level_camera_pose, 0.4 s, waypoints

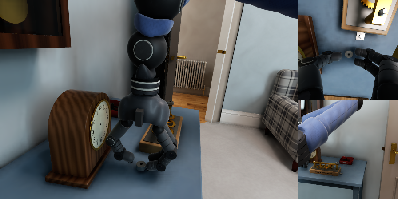R -3 280 356, 0 100 1, 98 0 -18, 31, tips 0 -27 158, 15 26 160, -15 26 160. Base. Camera 299, 2 32 95, 100 -7 0
R499570339500600501598500482031t500500500i500500500m500500500 B500500500

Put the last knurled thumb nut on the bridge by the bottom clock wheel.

R499574339499600501598501482018t500505500i500493500m500492500
